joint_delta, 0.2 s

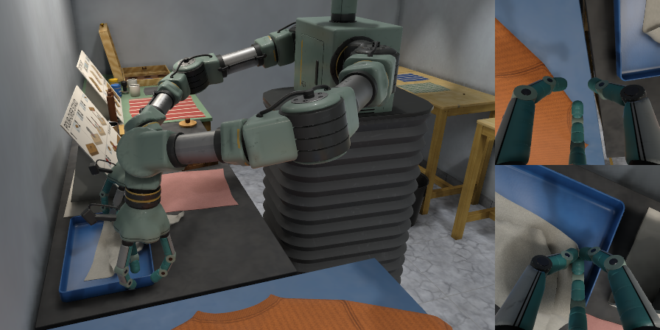R joints 78 3 -101 65 -138 66 -31, 650 60 42, 44 15 -88, -2 -98 -18, 2, tips 0 -7 148, 9 6 148, -8 6 148. L joints 90 54 -102 84 -119 85 -60, 566 398 104, 14 3 -99, 39 -92 2, 34, tips 0 25 147, 22 -12 147, -22 -12 147. Torso joints 366. Base. Camera 501 1039 607, -19 -89 -42, -98 22 -1

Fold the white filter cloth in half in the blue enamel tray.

R495467503469510489479502t500515492i481489487m517488488 Li500500500m500500500 B501500483
